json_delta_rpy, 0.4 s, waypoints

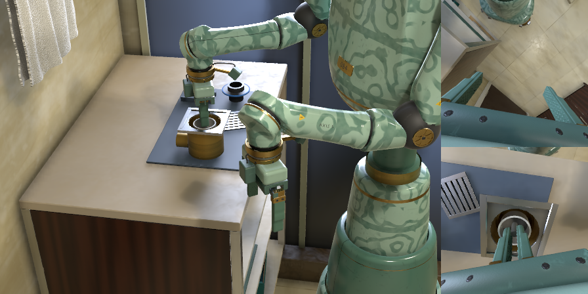R 348 -324 97, -1 0 -100, 21 98 -1, 10. L 387 142 164, 0 0 -100, 0 100 0, 110. Base. Camera 837 1184 1048, -28 -79 -55, -93 36 -4

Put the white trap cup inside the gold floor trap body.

{"right": {"position": {"x": -0.5, "y": -0.6, "z": -36.1}, "rotation": {"roll": 0.2, "pitch": -0.5, "yaw": 0.0}, "grip": 0.00}, "left": {"position": {"x": -0.1, "y": 0.1, "z": 0.0}}}
